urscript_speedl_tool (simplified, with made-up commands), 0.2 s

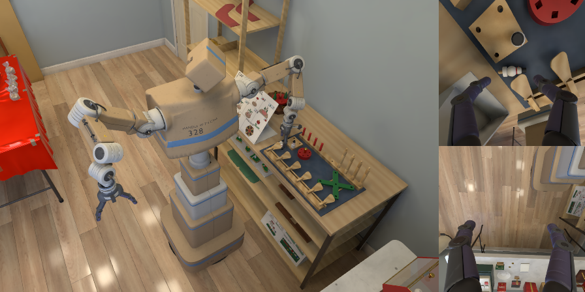R -384 1072 682, 0 100 0, 85 0 52, 126, tips 0 -74 146, 0 74 147. L 412 1347 1362, 0 100 9, -1 9 -100, 77, tips 0 47 146, 0 -46 147. Base. Camera 1417, 1 72 70, 100 -2 0

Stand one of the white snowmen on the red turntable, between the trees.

right: speedl(in_tool([0.001, -0.002, 0.001, 0.00, 0.00, 0.00]), a=5)
right: rq_move(0)
right: set_thumb([0.000, 0.000, 0.000])
right: set_index([0.000, 0.000, 0.000])
left: speedl(in_tool([-0.001, -0.002, 0.041, -0.04, -0.01, -0.04]), a=5)
left: rq_move(100)
left: set_thumb([0.000, 0.000, 0.000])
left: set_index([0.000, 0.000, 0.000])
set_base([0.000, 0.000, 0.00])
